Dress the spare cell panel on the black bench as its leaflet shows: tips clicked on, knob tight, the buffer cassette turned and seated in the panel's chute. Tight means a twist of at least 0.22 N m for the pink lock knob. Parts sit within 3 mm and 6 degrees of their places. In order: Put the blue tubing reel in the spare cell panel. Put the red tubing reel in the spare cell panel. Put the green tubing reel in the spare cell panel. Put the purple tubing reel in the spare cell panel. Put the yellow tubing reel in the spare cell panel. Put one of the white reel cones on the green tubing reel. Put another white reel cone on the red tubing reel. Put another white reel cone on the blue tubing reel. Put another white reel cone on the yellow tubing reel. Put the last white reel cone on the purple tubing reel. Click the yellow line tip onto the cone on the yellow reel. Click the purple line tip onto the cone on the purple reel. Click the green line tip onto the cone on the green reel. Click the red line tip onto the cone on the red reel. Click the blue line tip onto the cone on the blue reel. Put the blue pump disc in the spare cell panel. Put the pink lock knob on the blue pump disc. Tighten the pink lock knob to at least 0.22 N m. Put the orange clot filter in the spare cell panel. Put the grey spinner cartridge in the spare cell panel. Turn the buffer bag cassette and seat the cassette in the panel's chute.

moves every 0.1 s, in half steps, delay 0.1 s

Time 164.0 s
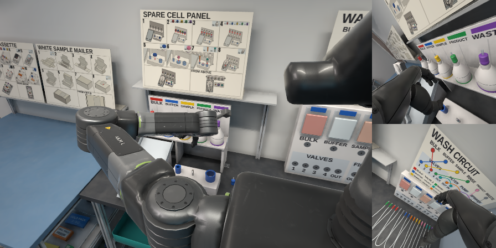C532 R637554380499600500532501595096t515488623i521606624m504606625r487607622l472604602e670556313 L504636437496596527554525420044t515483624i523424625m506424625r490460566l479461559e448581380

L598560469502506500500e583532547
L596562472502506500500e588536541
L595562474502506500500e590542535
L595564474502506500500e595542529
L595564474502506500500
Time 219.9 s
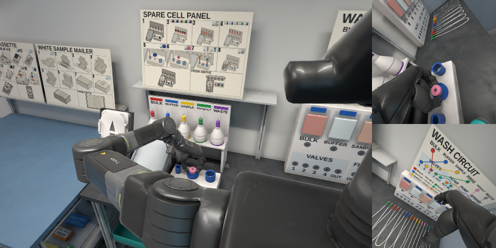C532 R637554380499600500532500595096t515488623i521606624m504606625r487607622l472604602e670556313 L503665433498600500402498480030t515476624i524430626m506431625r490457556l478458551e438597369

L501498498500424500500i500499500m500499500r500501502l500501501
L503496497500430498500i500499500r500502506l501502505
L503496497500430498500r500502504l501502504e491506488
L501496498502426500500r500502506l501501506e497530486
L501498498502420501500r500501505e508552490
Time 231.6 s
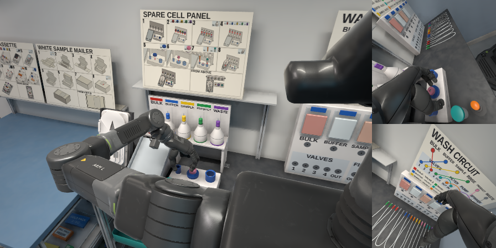C532 R637554380499600500532501595096t515488623i521606624m504606625r487607622l472604602e670556313 L492652419500600496400500497046t518483624i524422625m506423625r490460562l479461556e430595361

L433494423490496500500
L454520445t499500500r500500502l500500502
L476530469496498501500r500501501
L491518488
L498504499498500500500
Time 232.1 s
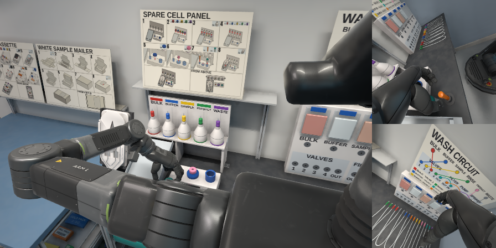C532 R637554380499600500532500595096t515488623i521606624m504606625r487607622l472604602e670556313 L480654405500600491400500495046t515484624i524422625m506423625r490460566l478461559e421584347

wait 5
L502498500
hold
hold
hold
L501506498t500495500i500504500m500505500
L501514498501500498500
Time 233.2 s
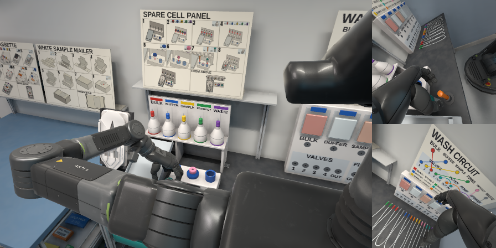C532 R637554380500600500532500595096t515488623i521606624m504606625r487607622l472604602e670556313 L480655405500599490400500495046t515484624i524422625m506423625r490460566l478461559e421585347

L501524498t500495500i500505500m500505500
L501528498t500496500i500504500m500505500
L501528498t499496500i500504500m500505500
L502522500t499496500i500504500m500505500
L502514500t500496500i500504500m500505500
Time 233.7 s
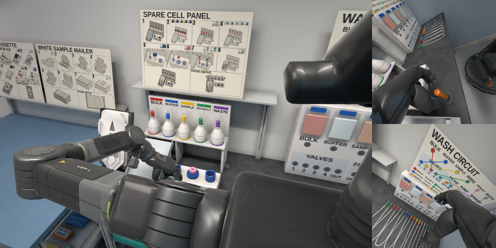C532 R637554380500600500532500595096t515488623i521606624m504606625r487607622l472604602e670556313 L480661405501600490400501495033t515477625i524429625m506431625r490460566l478461559e421587348

L502506500t500495500i500504500m500505500
Lt500495500i500504500m500505500
L500498498t500495500i500504500m500505500
Lt500495500i500504500m500505500
Lt500495500i500504500m500505500
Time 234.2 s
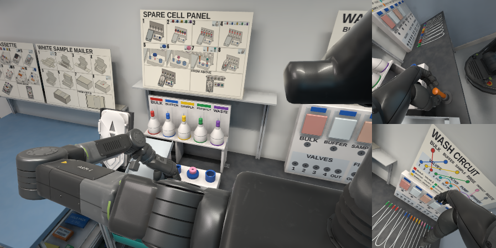C532 R637554380499600500532500595096t515488623i521606624m504606625r487607622l472604602e670556313 L480663405501600490400501495019t515471625i524435625m506438625r490460566l478461559e422588348

Lt500495500i500504500m500505500
Lt500500499i500504500m500500499
Li500504500m500500499
Li500505500
Li500505500
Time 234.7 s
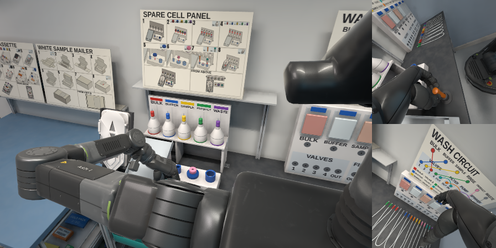C532 R637554380500600500532500595096t515488623i521606624m504606625r487607622l472604602e670556313 L480663405501600490400501495014t515469624i524441625m506440625r490460566l478461559e421587348

L502484500t500496499i499500499m500502499
L502456500t501491498i499501499m500503499r500499498l501500498
L502428500t501492498i499500499r500500497
L502412501i499503499l501500497
L504406516t501494499m500504499r500500497
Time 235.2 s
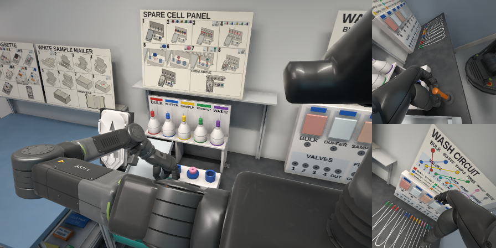C532 R637554380500600500532501595096t515488623i521606624m504606625r487607622l472604602e670556313 L480656405501600491400501495011t515467624i524441625m506441625r490460564l479461558e421585347

L506410536502500501500m500504498r500500497l501500498
L514434562504500501500l501499498
L524472585t500493498r500500497l500499498e540542565
L531500600l500500498
L535510605502500501500t500492498i500504499r500499497l500500498
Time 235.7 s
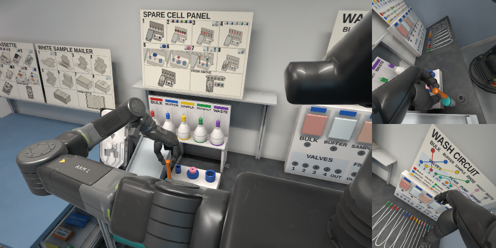C532 R637554380500600500532500595096t515488623i521606624m504606625r487607622l472604602e670556313 L482638416501600493400501495011t515468624i523441625m506441625r490460561l479460555e424588353

L531516591t500491497m499504498l500499498
L526522570t501490497i499505498m499505498r500499498l500499498
L516520542r500499498
L508510517i499505498l500499499
Lt500492498r500499499
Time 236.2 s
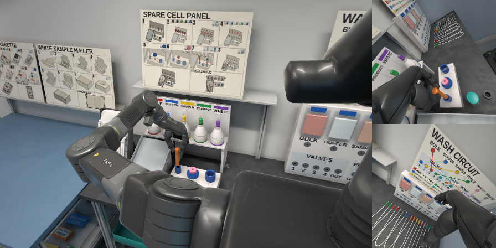C532 R637554380500600500532501595096t515488623i521606624m504606625r487607622l472604602e670556313 L489643437501600493400500495010t515467624i524442625m506441625r490459557l478459552e439597370

Lt500494499i499504499m500504499r500498499
hold
L500500498i499503499
L500506498500500498500t500492498
L498512499
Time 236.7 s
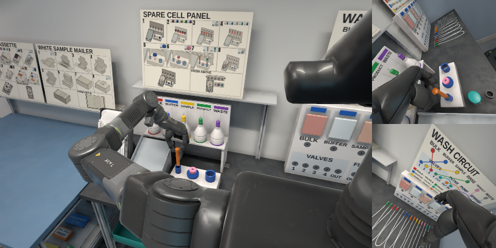C532 R637554380499600500532500595096t515488623i521606624m504606625r487607622l472604602e670556313 L489643437500600494400500495011t515468624i523442625m506442625r490457556l478458551e439597370

L498516499500500498500
L499518496
L501526498
L501532498
L501530498
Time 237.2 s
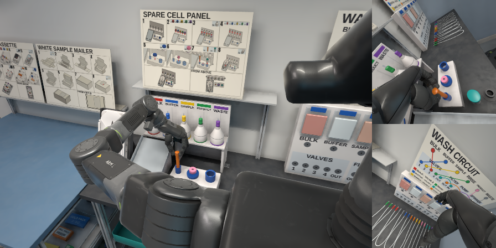C532 R637554380499600500532501595096t515488623i521606624m504606625r487607622l472604602e670556313 L488648437502600493400502495011t515468624i523442625m506442625r490457556l478458551e440599370

L501520498
L501510498
hold
Lt500492497
Lt501490497i500504499m500505498
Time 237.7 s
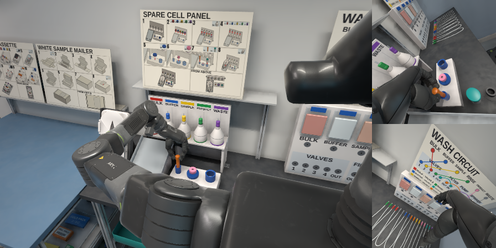C532 R637554380499600500532500595096t515488623i521606624m504606625r487607622l472604602e670556313 L488653437502600493400502495011t515467624i523442625m506442625r490457556l478458551e441600370

Li499505499
Lt500495499i500502499m500503499
L500500498t500500501i499500500m500500501
Lt500501500i500499500m500499500
L500498498t500501500i500498500m500498500
L500490498t500502500i500497500m500497500
L501480496t500503500i500497500m500497500
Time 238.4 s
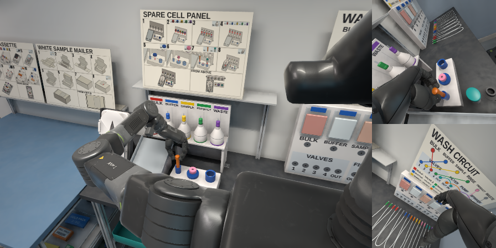C532 R637554380499600500532501595096t515488623i521606624m504606625r487607622l472604602e670556313 L488653438502600493400501495013t515469624i524441625m506441625r490457556l478458551e441601370

L497464488500498500500t500508500i500491500m500490500r500502504l501502502
L492446473498494500500t500513500i500486500m500486500r500501503l501502503
L482456457498486499500t500517500i500482500m500482500r500502507l500502506
L476490440495476497500t500515500i500484500m500485500l500500504e439468438
L471524429493468496500t500509500r500500504l500500502e433462425
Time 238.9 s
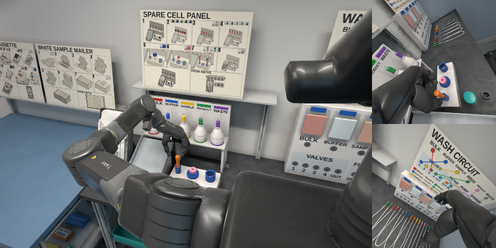C532 R637554380499600500532501595096t515488623i521606624m504606625r487607622l472604602e670556313 L487645433502600493400501490041t515481625i524426625m506425626r490458560l479460554e435597366

L468536425491466496500r500500502l500500502
L475542438493472496500r500500502
L484548458495480497500
L493542479l501500501
L498522492500496500500r500501501l501500501
